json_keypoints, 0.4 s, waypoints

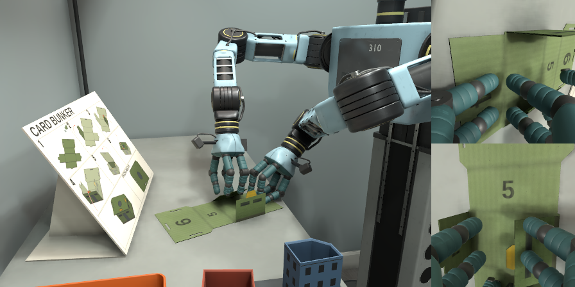R 487 -25 852, 13 34 -93, 8 -94 -34, 37, tips 19 -27 131, 19 26 131, -19 26 131, -19 -25 131. L 404 -23 822, 70 6 -72, 71 6 70, 6, tips 19 10 131, 19 -12 131, -19 -12 132, -19 11 131. Base. Camera 804 670 1204, -36 -88 -29, -92 39 -2
{"right": {"points": [470.9, -66.4, 963.5, 484.9, 1.4, 861.4, 489.2, -52.0, 842.4], "thumb": [18.6, -26.8, 131.4], "index": [18.6, 26.2, 130.9], "middle": [-18.6, 25.6, 131.0], "ring": [-18.6, -25.4, 130.9]}, "left": {"points": [320.7, -29.8, 907.8, 413.4, -21.9, 830.9, 394.8, -23.6, 812.7], "thumb": [18.6, 10.2, 131.1], "index": [18.6, -12.0, 131.4], "middle": [-18.6, -12.0, 131.6], "ring": [-18.6, 10.8, 131.4]}, "base": [0.0, 0.0, 0.000]}

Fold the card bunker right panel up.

{"right": {"points": [469.7, -58.6, 944.2, 483.9, 7.9, 842.0, 487.9, -41.1, 824.1], "thumb": [18.6, -25.3, 131.4], "index": [18.6, 24.5, 130.9], "middle": [-18.6, 23.7, 131.0], "ring": [-18.6, -23.7, 130.9]}, "left": {"points": [320.1, -30.0, 905.5, 416.3, -21.7, 831.9, 389.7, -24.0, 806.2], "thumb": [18.6, 10.7, 131.2], "index": [18.6, -23.5, 134.4], "middle": [-18.6, -22.2, 134.7], "ring": [-18.6, 10.7, 131.4]}, "base": [-0.2, 0.0, 0.000]}
